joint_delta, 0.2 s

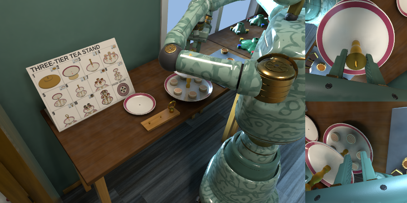R joints 117 58 -108 118 126 -70 85, 449 -175 199, 7 41 -91, -16 -89 -42, 19. L joints 96 7 -73 99 141 -137 -119, 412 -25 238, 0 1 -100, 99 13 1, 35. Torso joints 293. Base. Camera 119 848 752, 37 -64 -67, -87 -50 0

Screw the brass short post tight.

R499499500499500500500500 L495501503498501498488490 B500500500
